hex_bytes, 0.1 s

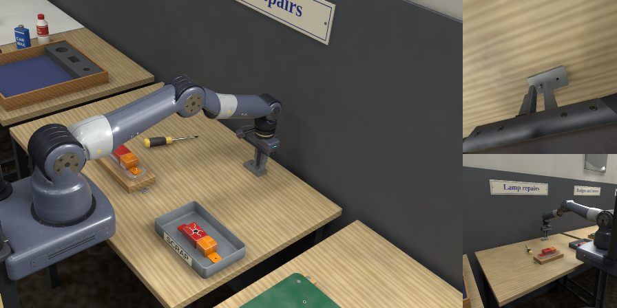R 180 1102 1524, 0 100 1, -59 -1 80, 16. Base. Camera 1136, 4 57 82, 100 -8 0

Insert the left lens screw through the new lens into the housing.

8027FB818800800800DAC800800800
